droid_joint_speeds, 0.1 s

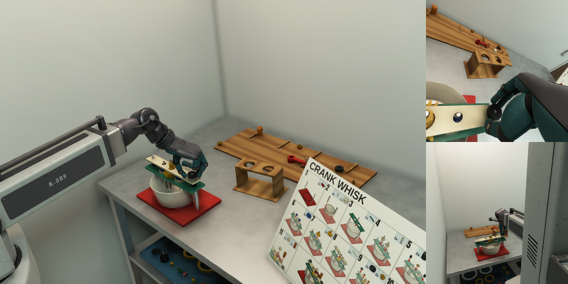R joints -16 92 27 -26 -66 46, 640 108 1012, -1 -1 -100, 91 -42 -1, 29, tips 15 25 122, 23 68 123, 6 69 123, -8 29 67, -17 31 59. Torso joints 696. Base. Camera 176 -913 1701, 42 78 -47, 84 -52 -11

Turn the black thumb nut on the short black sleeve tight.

[0.43, 0.01, -0.029, 1.62, 0.44, -2.82, 0.69, 0.000, 0.000, 0.000, 0.000, 0.000, 0.000, 0.000, 0.000, 0.000, -0.005, -0.002, 0.009, -0.005, 0.005, 0.024, 0.000, 0.000, 0.000, 0.00]
